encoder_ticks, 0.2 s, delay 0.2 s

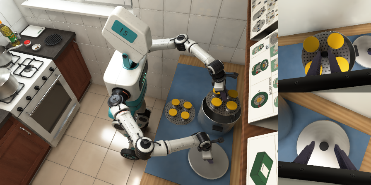R joints 97 49 -108 80 -91 60 -158, 620 -314 88, 34 7 -94, 19 -98 0, 70. L joints 109 1 -95 52 -91 81 -132, 652 -1 275, 42 -3 -91, -7 -100 0, 23. Torso joints 391. Base. Camera 394 -747 1273, -22 54 -81, 96 26 -8
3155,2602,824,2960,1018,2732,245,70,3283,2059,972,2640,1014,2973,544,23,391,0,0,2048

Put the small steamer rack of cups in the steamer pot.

3155,2602,824,2962,1018,2732,246,70,3282,2011,974,2594,1012,2973,546,0,391,0,0,2048
